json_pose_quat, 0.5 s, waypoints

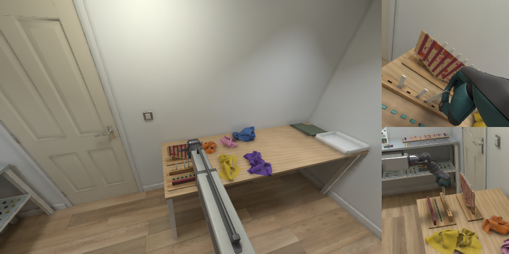R 763 -11 974, -6 0 -100, 99 -9 -6, 0, tips 18 41 103, 20 52 102, 7 33 78, -8 29 71, -16 30 61. Base. Camera 42 150 1694, 83 -20 -51, -23 -97 0
{"arm": {"position": [0.763, -0.011, 0.974], "rotation": [0.020, -0.739, -0.673, 0.020], "gripper": 0.000, "thumb": [0.018, 0.041, 0.103], "index": [0.020, 0.052, 0.102], "middle": [0.007, 0.033, 0.078], "ring": [-0.008, 0.029, 0.071], "little": [-0.016, 0.030, 0.061]}, "base": [0.000, 0.000, 0.000]}

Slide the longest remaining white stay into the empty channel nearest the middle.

{"arm": {"position": [0.807, 0.007, 1.085], "rotation": [0.020, -0.739, -0.673, 0.021], "thumb": [0.021, 0.059, 0.090], "index": [0.024, 0.037, 0.089], "middle": [0.007, 0.032, 0.071], "ring": [-0.008, 0.028, 0.064], "little": [-0.017, 0.031, 0.057]}}
